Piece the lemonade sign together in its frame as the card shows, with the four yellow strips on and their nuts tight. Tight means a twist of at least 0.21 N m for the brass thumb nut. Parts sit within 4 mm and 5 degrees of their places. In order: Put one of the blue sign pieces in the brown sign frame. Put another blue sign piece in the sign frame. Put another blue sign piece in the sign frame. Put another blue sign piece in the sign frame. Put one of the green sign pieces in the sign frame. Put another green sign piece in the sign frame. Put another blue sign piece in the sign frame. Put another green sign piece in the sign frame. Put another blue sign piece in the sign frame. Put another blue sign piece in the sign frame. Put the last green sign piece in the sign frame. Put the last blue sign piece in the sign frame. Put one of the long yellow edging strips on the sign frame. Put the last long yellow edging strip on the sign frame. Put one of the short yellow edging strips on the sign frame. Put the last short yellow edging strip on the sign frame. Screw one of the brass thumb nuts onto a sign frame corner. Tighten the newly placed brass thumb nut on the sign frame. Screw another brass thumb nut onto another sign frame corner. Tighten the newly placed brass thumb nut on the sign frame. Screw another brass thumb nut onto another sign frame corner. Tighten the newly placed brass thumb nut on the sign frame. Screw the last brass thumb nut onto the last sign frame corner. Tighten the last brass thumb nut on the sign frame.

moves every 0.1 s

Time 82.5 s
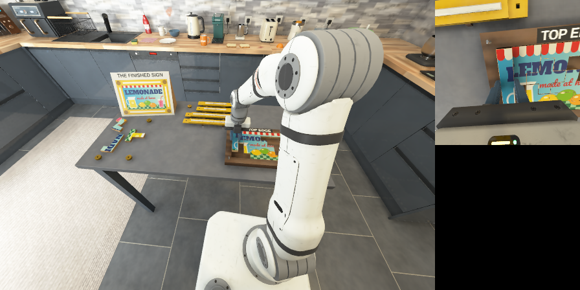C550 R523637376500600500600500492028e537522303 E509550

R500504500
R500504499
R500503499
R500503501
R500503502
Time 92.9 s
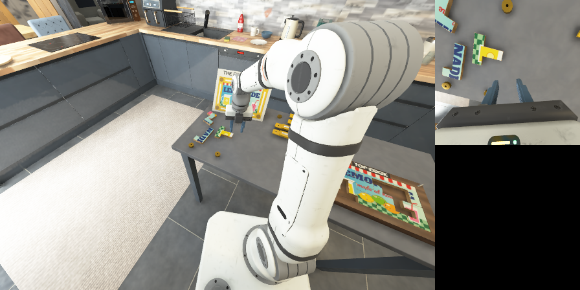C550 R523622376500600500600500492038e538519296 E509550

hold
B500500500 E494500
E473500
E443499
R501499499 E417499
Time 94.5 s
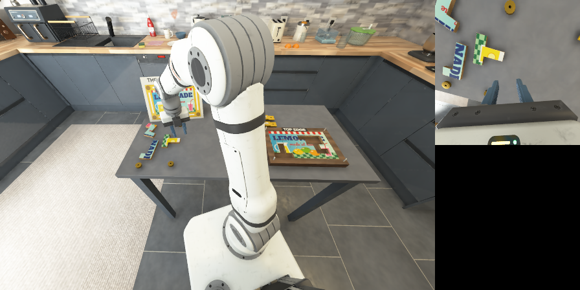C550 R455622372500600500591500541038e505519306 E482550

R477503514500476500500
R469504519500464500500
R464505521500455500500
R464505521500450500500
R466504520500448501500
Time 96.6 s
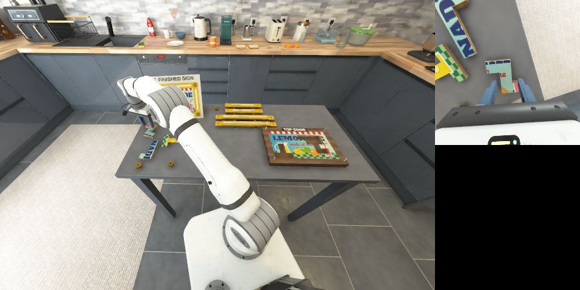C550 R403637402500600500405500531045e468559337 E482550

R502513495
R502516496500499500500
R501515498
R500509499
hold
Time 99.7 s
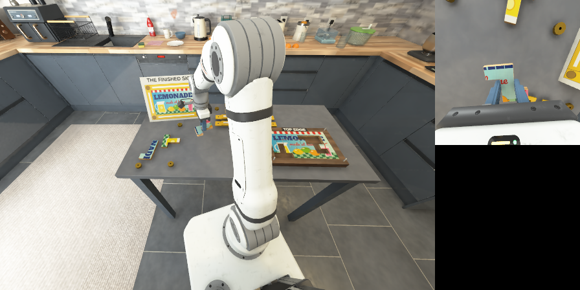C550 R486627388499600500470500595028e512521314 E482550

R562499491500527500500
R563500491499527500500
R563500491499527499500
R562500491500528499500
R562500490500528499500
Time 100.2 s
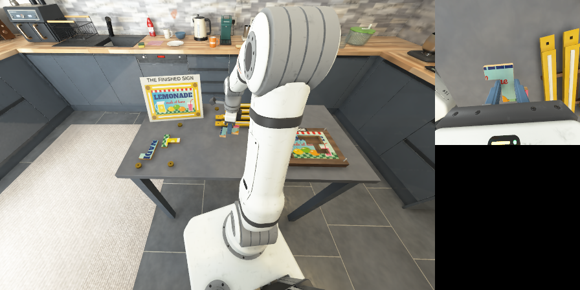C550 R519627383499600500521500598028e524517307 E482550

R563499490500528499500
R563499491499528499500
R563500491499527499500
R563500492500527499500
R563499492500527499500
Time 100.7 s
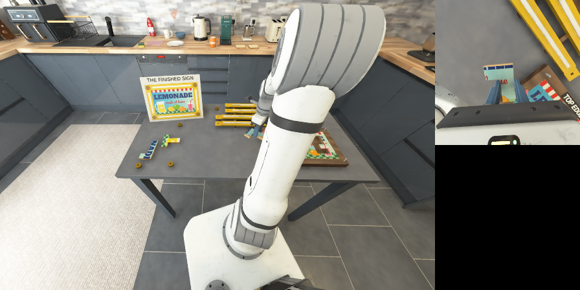C550 R553627378499600500567501574028e533516304 E482550

R563499492499526499500
R563500491499525499500
R563500491500524499500
R563500491500523499500
R564500492499522499500
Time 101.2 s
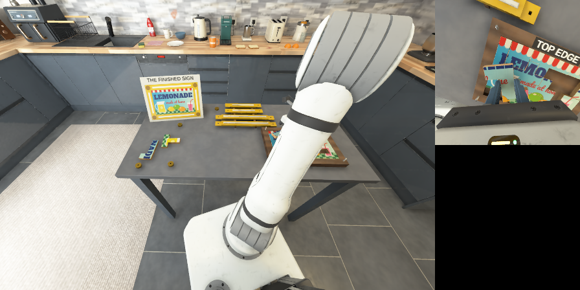C550 R586627373499600500593501537028e544518306 E482550

R564500492499521499500
R564500492500520499500
R563500492500519499500
R561501492500517499500
R550506494500512499500
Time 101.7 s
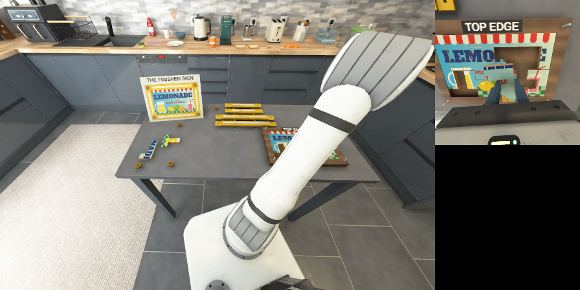C550 R616627369499600500600501506028e560524310 E482550

R536512495500508499500
R521515498
R509515500
R502509500
R500503500
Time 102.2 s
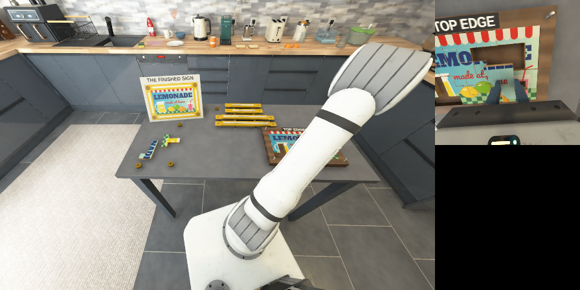C550 R627634367500600500600500499028e568528313 E482550

hold
hold
R500501502
R500502504
R500504505
R500506505
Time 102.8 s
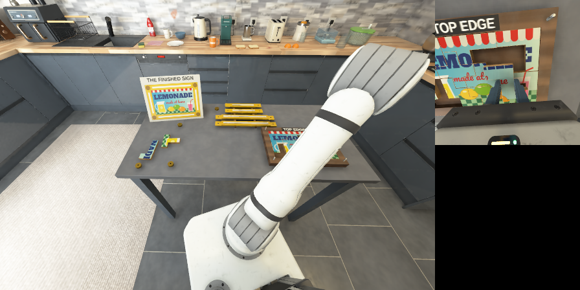C550 R627635369500600500600500499028e568529314 E482550

R500505503
R500504501
R500503500
R500504500
R500504500
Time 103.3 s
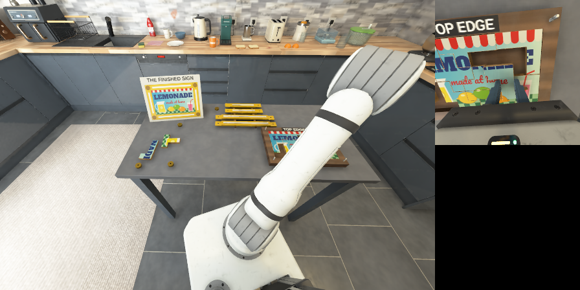C550 R627638369500600500600500499028e569530315 E482550

R500504499
R500505499
R500504499
hold
R500500500
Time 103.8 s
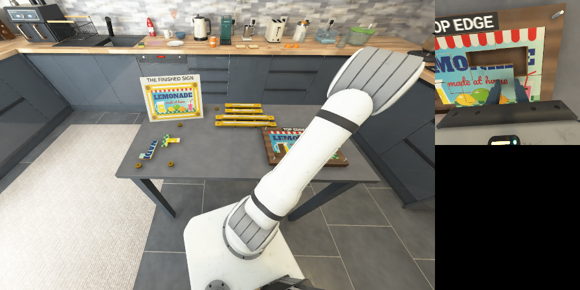C550 R627640369500600500600500499028e570531315 E482550

hold
hold
R500500500500500500515
R500500500500500500510
hold
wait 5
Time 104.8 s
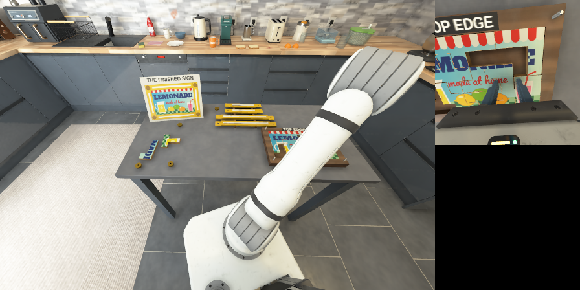C550 R627640369500600500600500499038e570531315 E482550

R500493500
R498485500500500500540
R492477501500500500540
R483474502500500500540
R466481502500500500540
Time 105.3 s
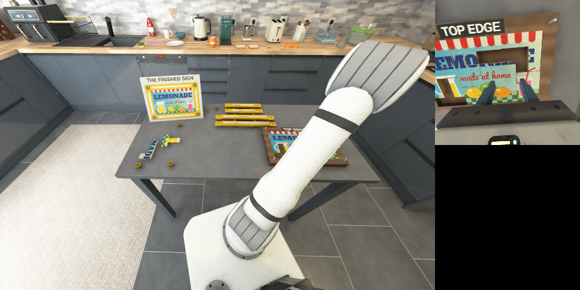C550 R623631369500600500600500499058e565527313 E482550

R451492502500500500540
R441498504499500500538
R438499504
R437500504500499501500
R436500503
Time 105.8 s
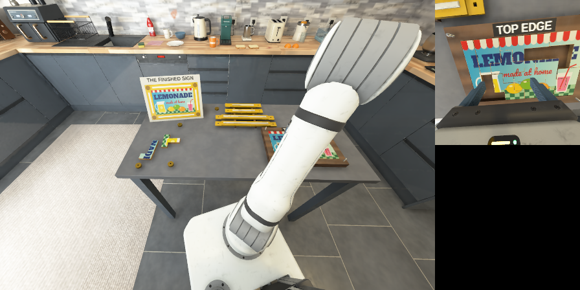C550 R593629371500600500600500499103e548519307 E482550

R436500504
R436500504
R437500504
R437499504500499501500
R437499504
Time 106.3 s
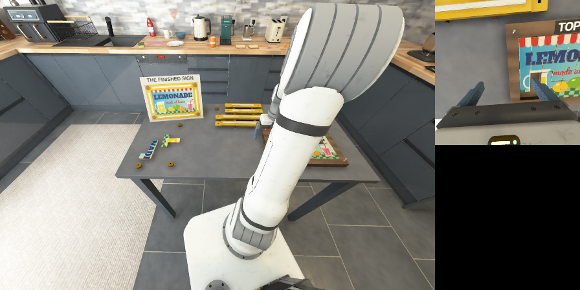C550 R558629373500600500600500500105e535516301 E482550

R436500504
R436500504
R436500505500499501500
R437500505
R437500505
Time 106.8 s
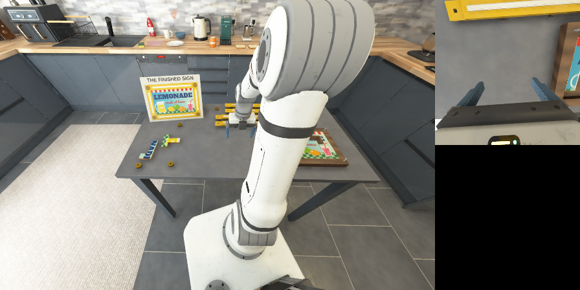C550 R524629375500600500600500501105e526515300 E482550

R436500505
R436500505500499501500
R436500505
R436500505
R435500505
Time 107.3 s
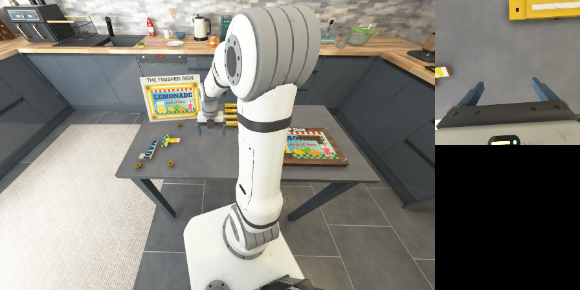C550 R490629377500600499600500502105e516517305 E482550

R435500505
R436500505500499500500
R436500505
R436500505
R439502505
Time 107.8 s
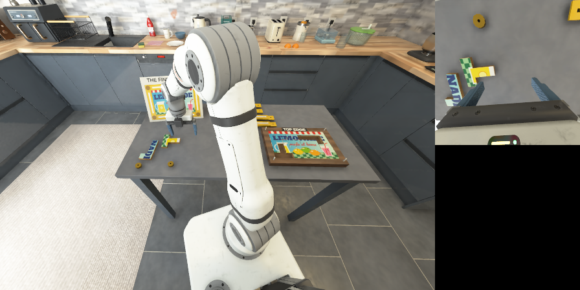C550 R456629378501600500600499503105e501523313 E482550

R450509504
R463517503
R479520502
R492517501
R498510501
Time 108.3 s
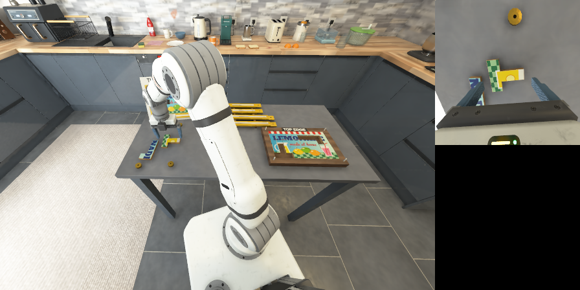C550 R439636379501600499600499503105e490529319 E482550

hold
hold
hold
R500506502500499501500
R499513504
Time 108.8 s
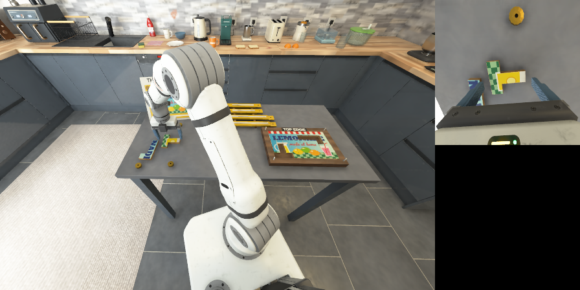C550 R438639380500600500600500504105e490530320 E482550

R500517504500499500500
R500515502
R500509500
hold
hold
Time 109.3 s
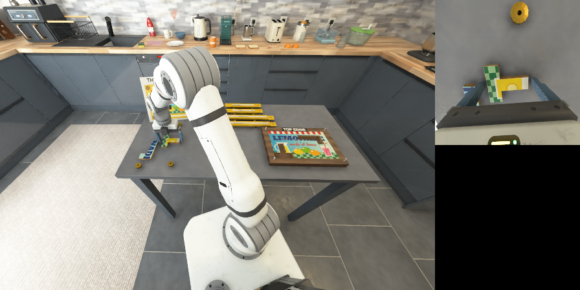C550 R438644381500600500600500504105e488533323 E482550

R500499500501500500460
R500500500500500500460
R500500500500500500460
R500500500500500500460
R500499499500500500460
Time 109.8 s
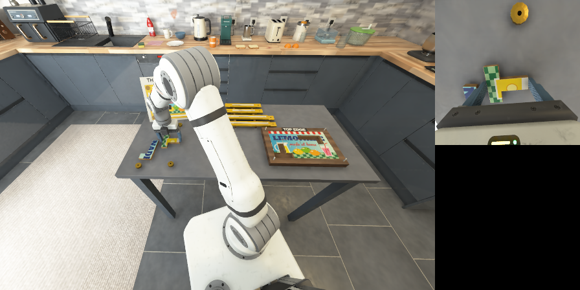C550 R438644381500600500600500504089e488532323 E482550

R500500500500500500490
R500500500500500500490
R500500500500500500490
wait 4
R500492500
R501483500
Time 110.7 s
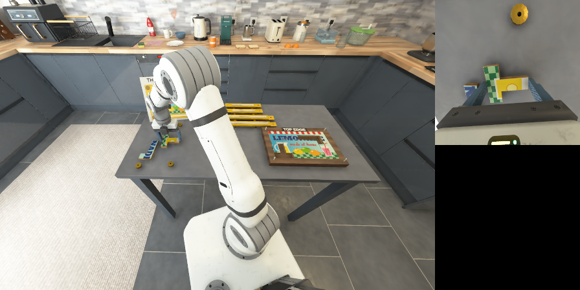C550 R438642381500600500600500504088e488532322 E482550

R506470499
R513462498500499500500
R529466496500495500500
R544477494500491500500
R555488492500487500500
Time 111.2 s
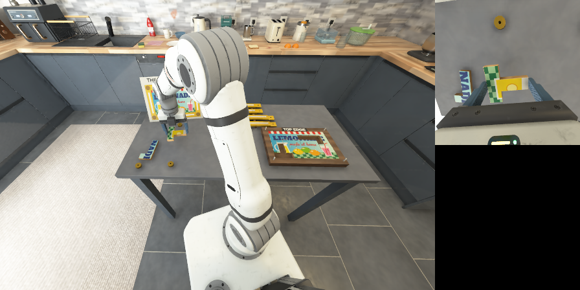C550 R453627379499600500599501514088e499524314 E482550

R561496491500484499500
R563500491500482499500
R564500491500480499500
R564500491499479499500
R564500491500478499500
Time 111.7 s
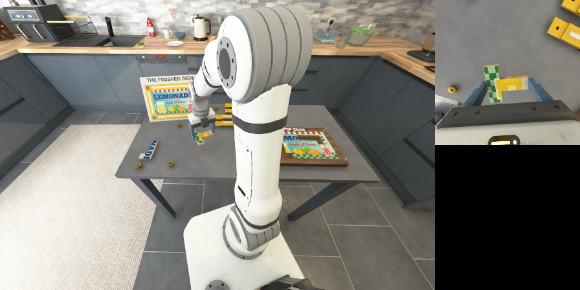C550 R483627375499600500590501544088e515517304 E482550

R564500491500477499500
R564500491500477499500
R563500491500476499500
R563501491500476499500
R564500491500477499500
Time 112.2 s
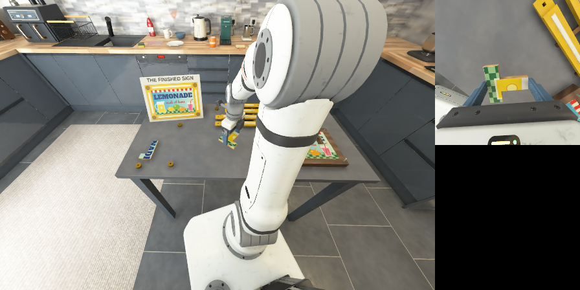C550 R521627370499600500559500581088e525514295 E482550

R564500491500477499500
R564500492500477499500
R564500492500478499500
R564500492500479499500
R564500491500481499500
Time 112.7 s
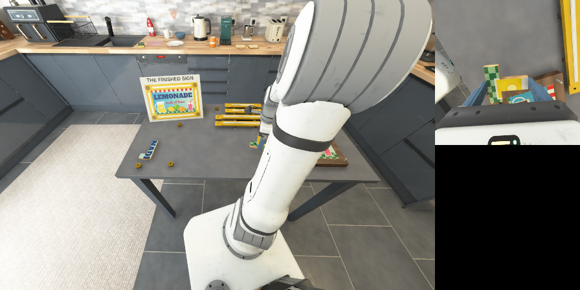C550 R555627366499600501523500597088e532514293 E482550

R564501491499483499500
R561502492499484499500
R549510494500488499500
R535517496500493499500
R520520498
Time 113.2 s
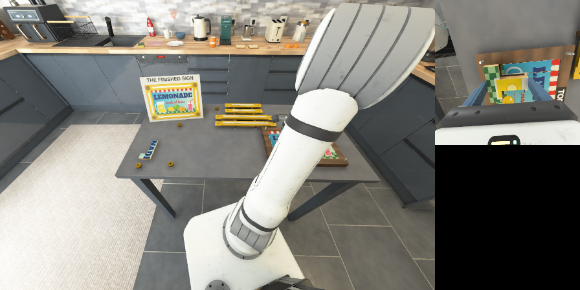C550 R581632362499600500502500600088e541516299 E482550

R508518500500499499500
R501510500
R500503500
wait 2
R500501500
R499502500
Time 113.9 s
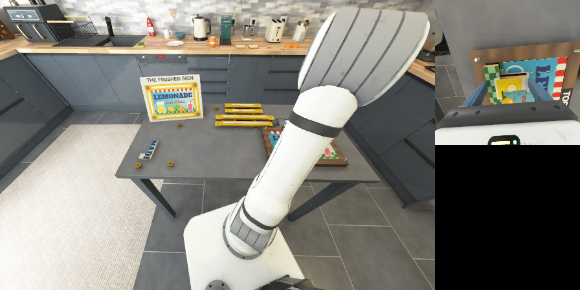C550 R582636362500600500501500600088e544517302 E482550

R499503500
R500503500
R500504500
R500504499
R500504499
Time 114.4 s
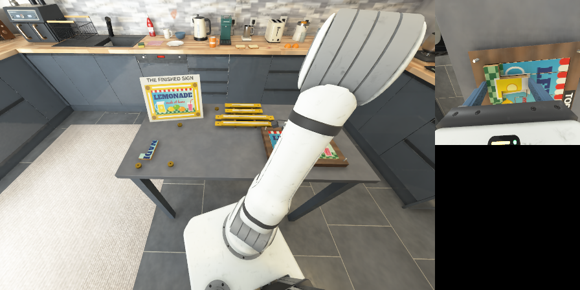C550 R581638362500600500501500600088e544517303 E482550

R500503500
R500504500
R500504500
hold
hold
R500500500500500500514
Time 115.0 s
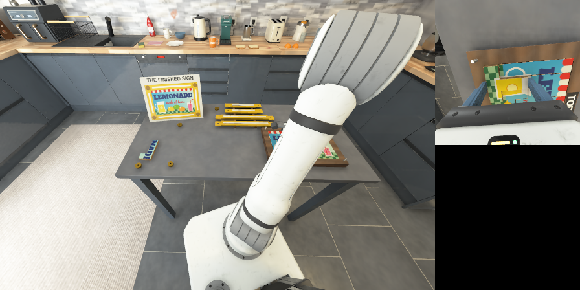C550 R581640362500600500501500600088e545518304 E482550

R500500500500500500510
hold
hold
hold
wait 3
R500493500
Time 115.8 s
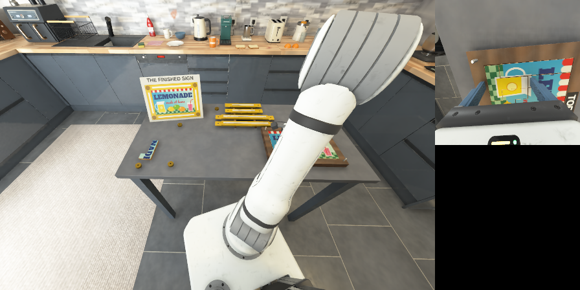C550 R581640362500600500501500600098e545518304 E482550

R498485500500500500460
R491476500500501500460
R481474500500503500460
R465482501500506500460
R449493501500510500462
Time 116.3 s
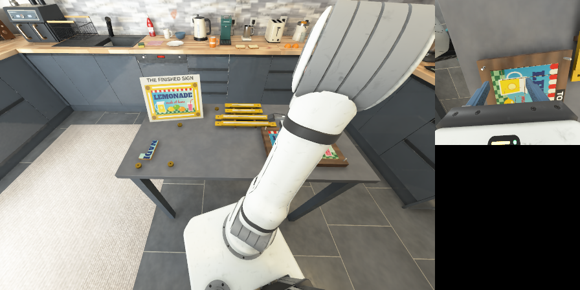C550 R576630362500600500504500600078e538515296 E482550

R440498500500514500500
R436499500500516501500
R435500500500517501500
R435501500500519501500
R435500500500520501500
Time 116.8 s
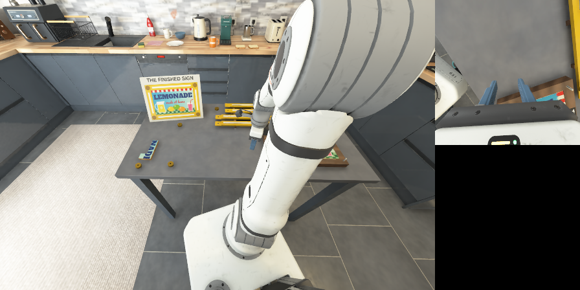C550 R539629362501600500535500594045e529513289 E482550

R435500500500521501500
R434500501500521501500
R434500501500522501500
R435500501500522501500
R435501501500522501500
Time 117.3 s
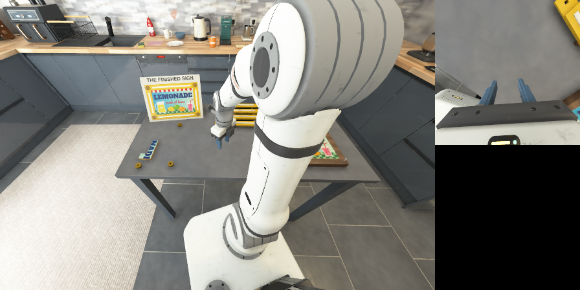C550 R508629362501600500566499575045e523513291 E482550

R434501501500523501500
R434500501500523501500
R434500501500522501500
R434500501500521501500
R434501501500521501500
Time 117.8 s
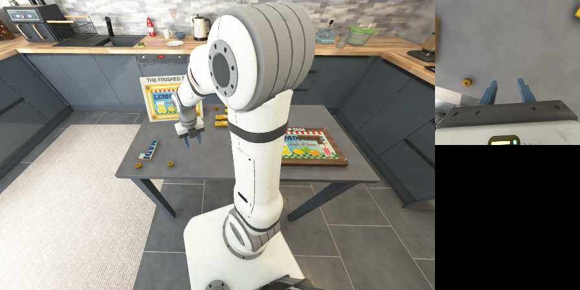C550 R469629362501600500592499539045e511516299 E482550

R434501501500520501500
R434501501500519501500
R434500501500518501500
R434500501500516501500
R437502501500514501500
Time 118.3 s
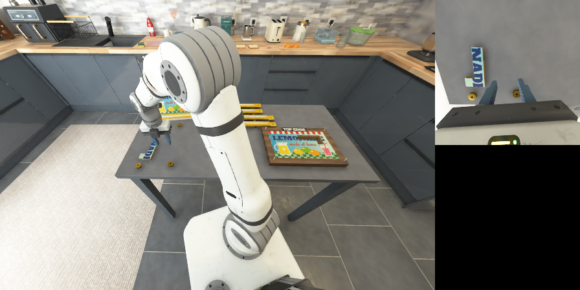C550 R437628362501600500600499509045e493523307 E482550

R448510501500511501500
R461518501500507501500
R478520501
R491518501500501501500
R498510500
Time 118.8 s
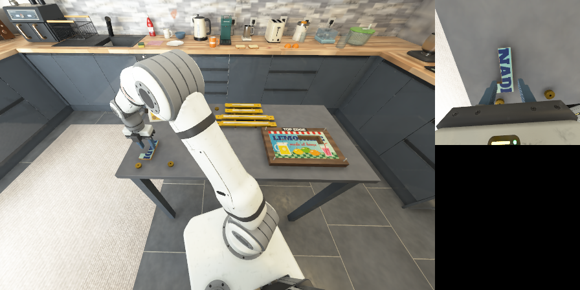C550 R416636362501600500600499495045e480531313 E482550

hold
R500500500
hold
R500502500
R500507500
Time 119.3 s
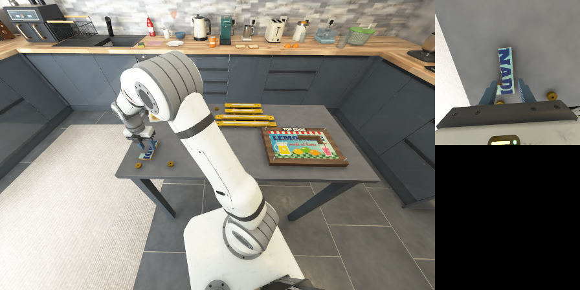C550 R416638362500600500600500495045e480532313 E482550

R501513500
R501517501
R500515500
R500508500501499500500
R500503500
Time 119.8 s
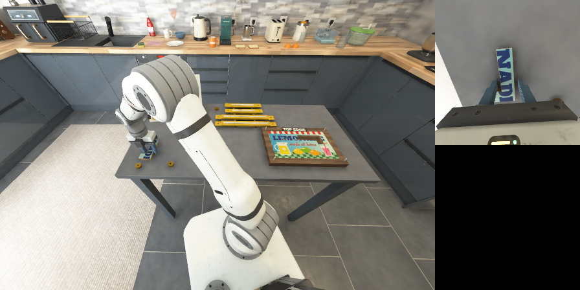C550 R416644362500600500600500495045e478534315 E482550

R500500500500500500500
R500500500500500500460
R500500500500500500460
R500499499500500500460
R500499500500500500460
